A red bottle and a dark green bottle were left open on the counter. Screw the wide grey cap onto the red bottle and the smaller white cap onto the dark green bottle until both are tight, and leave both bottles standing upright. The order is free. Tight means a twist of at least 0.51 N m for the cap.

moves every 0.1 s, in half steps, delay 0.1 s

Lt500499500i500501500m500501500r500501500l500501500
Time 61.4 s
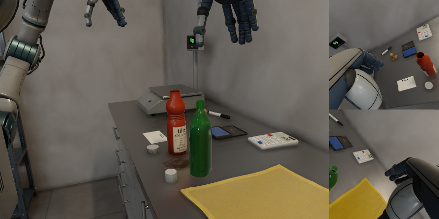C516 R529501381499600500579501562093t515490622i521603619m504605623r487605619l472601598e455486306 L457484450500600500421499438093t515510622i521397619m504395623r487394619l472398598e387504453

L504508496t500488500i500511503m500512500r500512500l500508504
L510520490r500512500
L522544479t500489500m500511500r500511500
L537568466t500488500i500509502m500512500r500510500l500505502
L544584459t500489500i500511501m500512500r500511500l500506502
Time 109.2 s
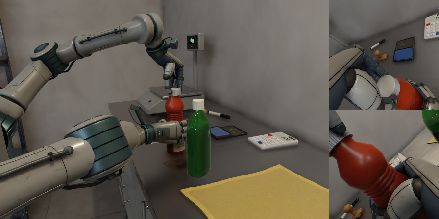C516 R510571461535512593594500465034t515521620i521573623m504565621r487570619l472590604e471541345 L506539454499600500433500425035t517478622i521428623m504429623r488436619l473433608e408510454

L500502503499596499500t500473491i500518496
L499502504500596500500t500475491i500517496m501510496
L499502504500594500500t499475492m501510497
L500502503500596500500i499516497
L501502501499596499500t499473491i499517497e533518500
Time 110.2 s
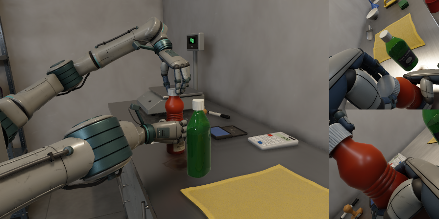C516 R510571461535512593593500464034t515520620i522573623m504565621r487570619l472590604e471541345 L506539454500600500442501581035t516478622i522428623m504428623r488436619l473433608e416524459

L501504501501568501500t500484496i499511498m500507498
L501502501501540501500t500495499i500503500m500502500
L501502501501514501500t500501500i500498500m500499500r500499500l500499500
Lt500503500i500497500m500496500r500496500l500496500
Lt499505500i500494500m500495500r500493500l500493500
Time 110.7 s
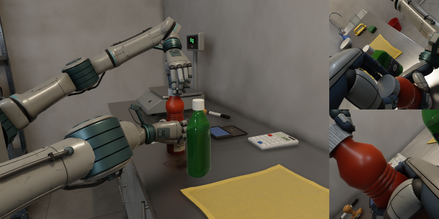C516 R510571460535512593593500464034t516520620i522573623m504565621r487570619l472590604e471541345 L506539454500600499478501598038t517479622i522426624m504427623r488435619l473433608e432522448

L501502501t499504500i499496499m500495500r500490500l500490499
Lt499501500r500491500
Lt499499500i499501499m501500500
L500500500500494500500t499503500i500498500m500497500r500493500l500496500
Ri499489498l501501500 L500500500500466500500r500495500
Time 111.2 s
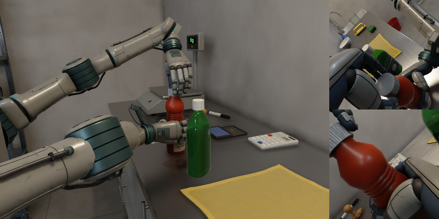C516 R510571460535512593594500465034t516520620i522573623m504565621r487570619l472590604e471541345 L507540455500600500478500597046t515483622i521422623m504422623r488423619l473422607e433522448

L499498501500440500500t500503500l500497500
L497498503500424500500l499497499
L499500501500410497500
L501500499500402497500
L501500499500402497500
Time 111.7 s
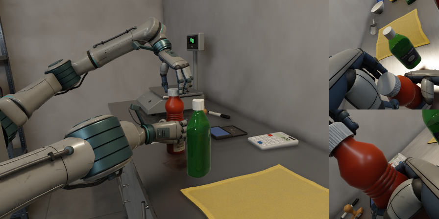C516 R510571461535512593594500465033t516520620i521572622m504565621r487570619l473590604e471541345 L506540455499600501422499563052t515486622i521419623m504419623r487419619l472417606e414523459

Ri500491499l500499501 L501500499499402499500
L501500499499402499500
L501500499500400497500
L501500499501402499500e497468486
L501500499500402500500
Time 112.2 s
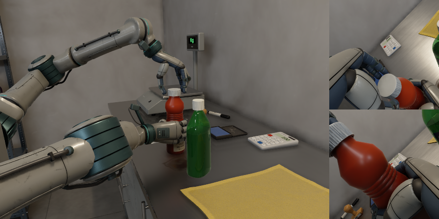C516 R510571461535512593594500465034t516521620i521573622m504565621r487570619l472590604e471541345 L506540455500600500401500484052t515486622i521419623m504419623r487419619l472417606e400519461

L501500499500400500500
L501498499500402500500
L503498500500402500500e554432436
L503500500500402503500t500499500i500501500m500501500r500501500l500501500
L500502500500402503500
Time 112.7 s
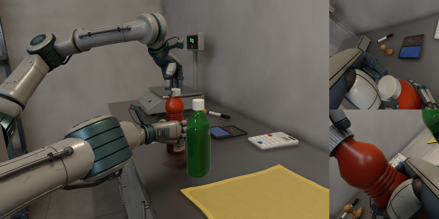C516 R510571461535512593594500465034t516521620i521573622m504565621r487570619l472590604e471541345 L506540455501600500463500407052t515486622i521419623m504419623r487419619l472417606e408503450

L501498499501420501500e564464423
L501496499501460501500
L500500500l500501500
hold
L500502500500500500500l501502501
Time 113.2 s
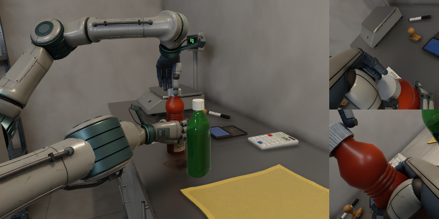C516 R510571460535512593594500465034t516521620i521573622m504565621r487570619l472590604e471541345 L506539455500600500509500400050t515485622i521420623m504420623r488419620l472418606e420495435

hold
L501500499
L500500497t500498500i500502500m500501500r500503500l499501500
L498502496t500490499i500506500m500503500
Lt500497500i500502500m500501500
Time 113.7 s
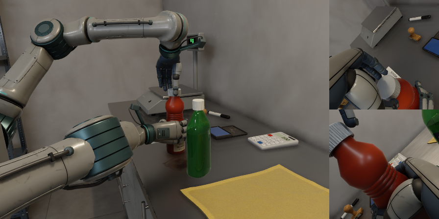C516 R510571461535512593594500465034t516521620i521573622m504565621r487570619l472590604e471541345 L506539454500600501509501400048t515484622i521421623m504420623r488421620l473421607e420495435

L500502497t501488497i500507499m500504499
Lt502480494i499511498m500507498r500505500l500504501
Lt503471490i499517498m500509498
L501500501500504500500t502474491i499517498
L501500501500538500500t503473490i499521496m501509498r500504500l500504500
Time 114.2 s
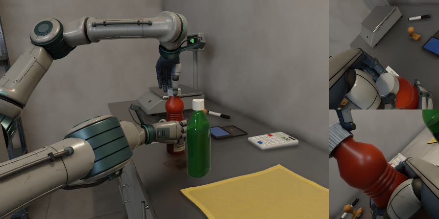C516 R510571461535512593594500465034t516520620i521573622m504565621r487570619l473590604e471541345 L506540454500600501508501400036t515475621i521424623m504425622r488426620l472424608e420495435

L500500500499576501500t503472490i499523496m501511498r500505500l500505500e442538577
L497500503500594500500i500523495
L499500504499598499500t502471489
L500500500499600499500
L500500500501600499500e457576558
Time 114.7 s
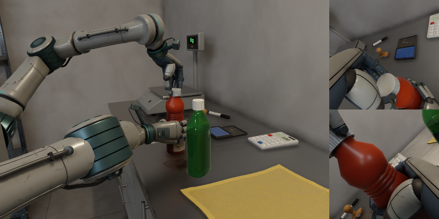C516 R510571461535512593593500465034t516521620i521573622m504565621r487570619l472590604e471541345 L506540454499600500438499422035t516476621i522426623m504427622r488431620l472429608e407505451

Rt499521496i499489498l501501500 L499500501501598499500
L500500503500598500500i499520496m500509498
L501500501500600500500
Ri499491499l499498501 L500500500501600499500
L500500500501600499500e531518502
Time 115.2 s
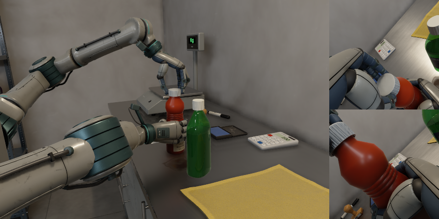C516 R510571461535512593594500465033t516521620i521572622m504565621r487570619l473590604e471541345 L506540454500600500400500504035t515476621i522426623m503427623r488432620l472429608e400521462

L501500501500598500500
L501500501500598500500
L501500499500600500500e585500470
L501500499500596500500
L501500499500588500500t503472490
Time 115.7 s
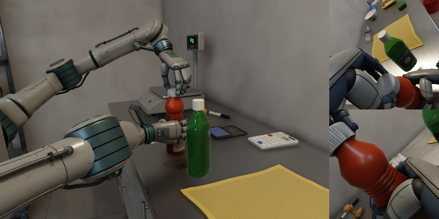C516 R510571461535512593594500465034t516520620i520573622m504565621r487570619l472589604e471541345 L506540454500600499444501583035t515476621i522425623m503427623r488432620l472429608e415523458

L501500499503564500500t501486496i499510499m501504499
L503500497503530500500t500501500i500499500m500499500
L499500499t500502500i500498500m500498500r500497500l500497500
Lt500503500i500496500m500496500r500495500l500496500
Lm500497500r500496500l500496500
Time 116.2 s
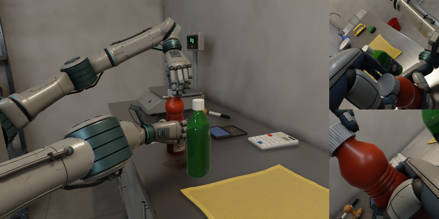C516 R510571461535512593593500465034t516520620i520573622m504565621r487570619l472589604e471541345 L506540454501600500479500598040t516479622i522423623m503425623r488430620l472428608e431521449

Rt499521496i500490499l501500500 Li500499500m500499500
L501500499500476503500t500507500i500498500m500496500r500491500l500491498
L500500500499442501500
L499500501500422500500t500505500l500494499
L497500503501408499500i499499500l501500500
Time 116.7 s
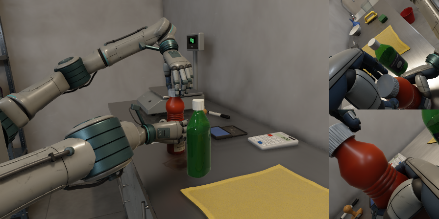C516 R510571460535512593594500465034t516520620i521573622m504565621r487570619l473589604e471541345 L506540454499600500452500588051t515485622i522420623m503419623r488420620l472418606e424521454

L500500500500400497500l500501500
L503500497500400497500l499500500
L503500497500400497500m501500500l500499500
L501498499500400497500l500501500
L501498499499400499500l501500500
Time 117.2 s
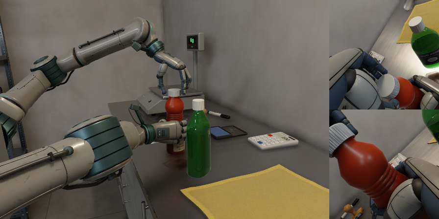C516 R510571461535512593594500465034t515520620i521573622m504565621r487570619l473589604e471541345 L506540454499600500401499514052t515486622i521419623m504419623r488419620l472417606e402520461

L503500497499400499500e496460480
L503500497500400500500l500499500
L503500500501400501500e529434454
L503500500501398501500i500498500m500501500r500501500l499501500
L501502499500398500500t500494500i500501500m500503500
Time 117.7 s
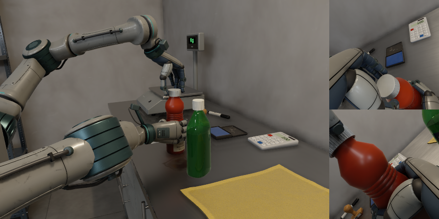C516 R510571461535512593594500465034t515520620i521573622m504565621r487570619l473589604e471541345 L506540454500600499432499427052t515486622i521419623m504419623r488419620l473417606e402507454

L500500500503412500500t500499501i500498500m500501500e555444426
L500498500503450500500t500493499i500503500m500502499
Lt499503500i500498500m499500500
L500500503t500495499i500502500m500502500
Lt501490498i500505500m500503500
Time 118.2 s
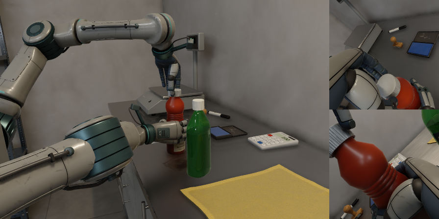C516 R510571460535512593594500465034t515520620i521573622m504565621r487570619l473589604e471541345 L506540454500600501476501403048t515483622i521418623m504421623r488419620l472418606e412495440

Rl500501500 Lt500499500i500501500m500502500r500503500l500503501
L503502497499500501500t499506501i500501500
Lt499507501i500508500m500508500r500511500l500510501
Li500508500m500512500r500512500l500511501
Li500508500m500509500r500513500
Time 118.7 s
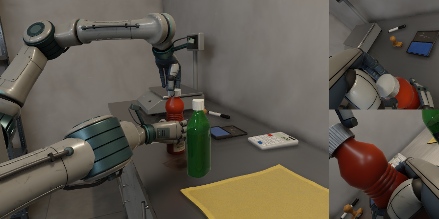C516 R510571460535512593594500465034t515520620i521573622m504565621r487570619l473590604e471541345 L506540454500600500476500403043t515484622i521425623m504427623r488427620l472425607e412495440

Lt501494499i500506499m500500499r500504500
Rl500498501 Lt502483497i500510498m500501498
Lt503472492i500516496m500505497
L500502500500510500500t502475493i499517496m500507497
L500500500500542500500t502481495i499516497m500506498
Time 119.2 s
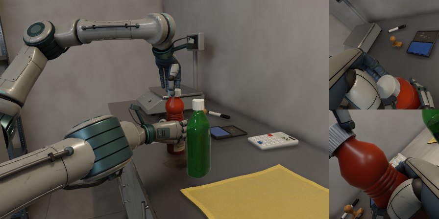C516 R510571461535512593594500465034t515520620i521573622m504565621r487570619l473588604e471541345 L506540454500600500475500403036t515479621i521428623m504429622r488433620l472431608e412496440

L500500500500572500500e453548565
L500500503500584500500t501479494i500518496m501507498
L500500503500586500500t501475492i500520495
L500500500500588500500t502472491i499522495m501508498
L500500500501586499500i499521495e476562540
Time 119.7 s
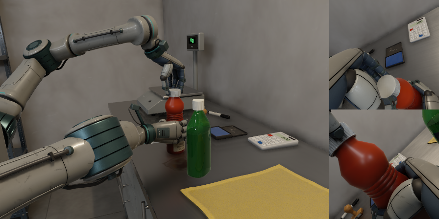C516 R510571461535512593594500465034t515520620i521573622m504565621r487570619l473588605e471541345 L506540454499600500418499442035t515479621i521429623m504429622r488433620l472431608e402507454

L500500500501584499500
L500500503500586500500m500509497
L500500500500586500500
L500500500500580500500
L500500500500558500500
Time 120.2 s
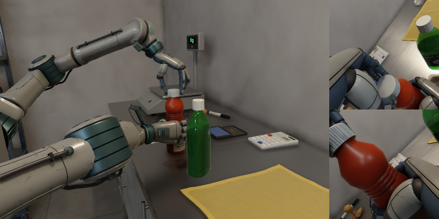C516 R510571461535512593593500465034t515520620i521573622m504565621r487570619l473588605e471541345 L506540454500600500402500518035t515479621i521428623m504429622r488433620l472431608e400519461

L500500500501538499500
L500500500501530499500t498473490i500522494e518510501
L500500500500530500500
L500500500500532500500t494473491i500523494m501506498
L501500499500528500500
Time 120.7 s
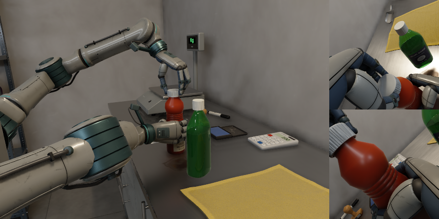C516 R510571461536512593593499464034t515520620i521573622m504565621r487570619l473588605e471541345 L506540454500600500414500551034t521478621i521427623m503431622r488433620l472431608e406521461

L501500499500520500500
L500500500500516500500t491474491i500524494m502507498
L499500499500514500500
L499500499500512500500t489474491
L500500500500512500500
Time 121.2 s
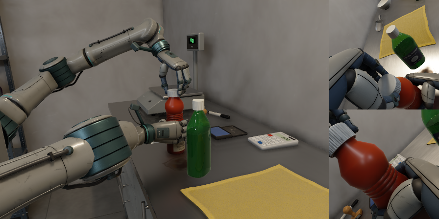C516 R510571461537512592593499463034t515520620i521573622m504565621r487570619l473588605e471541346 L506540454500600500423500564034t522478621i521427623m504431622r488433620l472431608e410521460

L500500500500512500500
L500500500500514500500t487474490
Rt500523496l500501500 L500500500500514500500
R500500500500500500500 L500500500500498500500
L500500500500492500500t486474490
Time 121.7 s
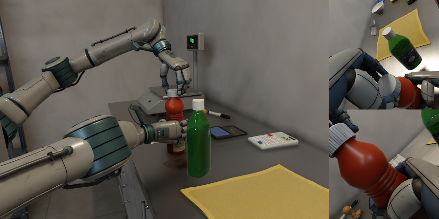C516 R510571460537512592593499462035t515519621i521573622m504565621r487570619l473589604e471541346 L507540454500600500428500569033t521477621i522427623m504431622r488433620l472431608e412521459

hold
hold
Lt487475490
Rt500515497i500493499m500496498r501495499 Lt494483495i499515497m501505498
Rt500504500i500498500m500499500r500499500 Lt498496499i500504499m500501499
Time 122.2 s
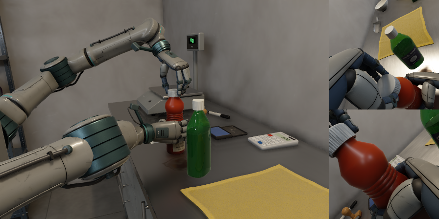C516 R510571460539512591592499461035t515519621i521573622m504565621r487570619l473589604e470541346 L506540454500600500425500566034t519478621i522427623m504430623r488433620l472431608e411521459

Rt500499500i500502500m500502500r500502500l500501499 Lt500501500i500498500m500498500r500498500l500498500
Rt500497500i500503500m500503500r500503500l500503499 Lt499503500i500497500m500496500r500496500l500496500
Rt499495500i500506500m500509500r500507500l500506498 Lt498506500i500494500m500493500r500491500l500493500
Rt499485500i500511500m500519501r500519500l500511495 Lt496511500i500490500m501487500r500487500l500488498
Rt499484500i500516499m500522501l500508496 Lt496508500i500493500m501491500r500489500l500489498
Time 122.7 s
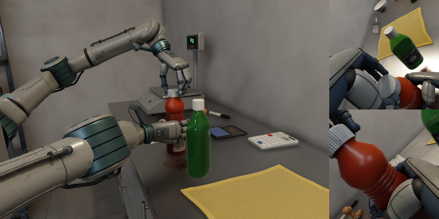C516 R510571461537512592593499462048t515513621i521580623m504573622r487577619l472594602e470541346 L506540454500600501426500567045t519483621i522422623m503424623r487427620l472426608e411521459

Rt500490500i500510500m500514501r500511500l499503499 Lt497504501r500492500l500491498
Rt500501500i500503500r500502500l500497502 Li499500500l500496499
Rl500494503
Rt500497500i500505499m500507500r500506500l500499500 L500496500
Rl499500500 L500480500
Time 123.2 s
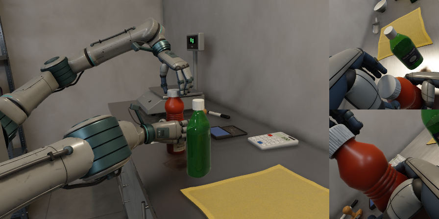C516 R510571461537512592593499463072t515504622i521591622m504591623r487591619l472595602e471541346 L506540454500600500426500567057t516489622i521417623m504417623r487417620l472415606e411521459

R498500496t500493501i500507499m500507500r500508500l500503499 L500462500
R494498486t500495500i500504499m500505500l500501500 L500442500
R488496469r500503500l500502499 L499430499
R478492444 L499424499
R472490427 L500430497
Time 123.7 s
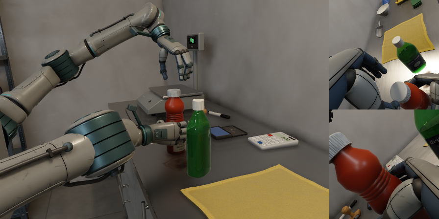C516 R509570457537512592593499463088t515496622i521599621m503600623r487600619l472598601e473539343 L506528454500600500426500567057t516489622i521417623m504417623r487416620l472415606e415516455

R466490422 L501450499
R463492422 L500472500
R458494425 L499490501
R455496431
R457498438
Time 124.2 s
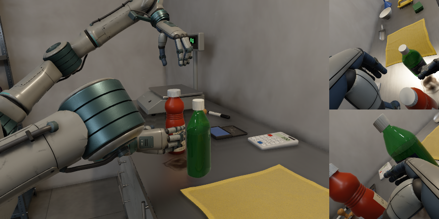C516 R498568435537512592593500463089t515496622i521599621m503600623r487600619l472599600e478525331 L506516454501600500426500567057t516489622i521417623m504416623r487416620l472415606e419510450

R463498449
R475498466
R485500481 L501500501
hold
hold
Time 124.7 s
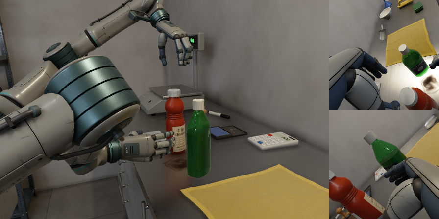C516 R490567424537512592593500463089t515496622i521599621m503600623r487600619l472599600e477518326 L506516454500600500426500567057t516489622i521417623m504416623r487416620l472415606e420510450

hold
hold
hold
hold
R500500500
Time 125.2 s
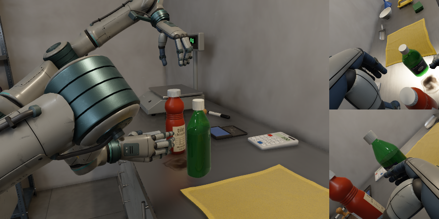C516 R490567424537512592593500463089t515496622i521599621m503600623r487600619l472599600e477518326 L506516454500600501426500567057t516489622i521417623m504416623r487416620l472415606e420510449

hold
hold
hold
hold
hold
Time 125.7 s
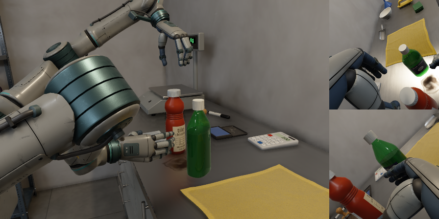C516 R490567424537512592593500463089t515496622i521599621m503600623r487600619l472599600e477518326 L506516454500600501426500567057t516489622i521417623m504416623r487416620l472415606e420510449

done
